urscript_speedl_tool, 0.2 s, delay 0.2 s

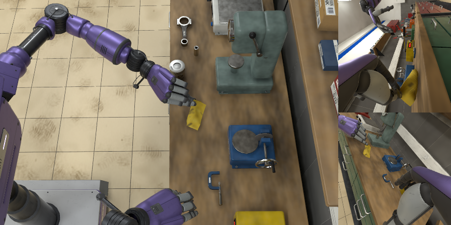R -83 1486 352, 0 100 0, 82 0 57, 168, tips 26 -19 216, 37 183 218, 7 183 219, -22 184 213, -49 181 180. L 43 1642 928, 88 44 -16, -9 49 86, 0, tips 26 -67 219, 29 -92 220, 11 -79 110, -18 -76 98, -39 -74 89. Camera 1728, -3 88 47, 100 4 0

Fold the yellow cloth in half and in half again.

speedl(in_tool([0.000, 0.000, 0.000, 0.00, 0.00, 0.00]), a=5) # right
rq_move(0) # right
set_thumb([0.000, 0.000, 0.000]) # right
set_index([0.000, 0.000, 0.000]) # right
set_middle([0.000, 0.000, 0.000]) # right
set_ring([0.000, 0.000, 0.000]) # right
set_little([0.000, 0.000, 0.000]) # right
speedl(in_tool([0.006, 0.086, -0.002, -0.01, 0.03, -0.01]), a=5) # left
rq_move(255) # left
set_thumb([0.000, 0.000, 0.000]) # left
set_index([0.000, 0.000, 0.000]) # left
set_middle([0.000, 0.000, 0.000]) # left
set_ring([0.000, 0.000, 0.000]) # left
set_little([0.000, 0.000, 0.000]) # left
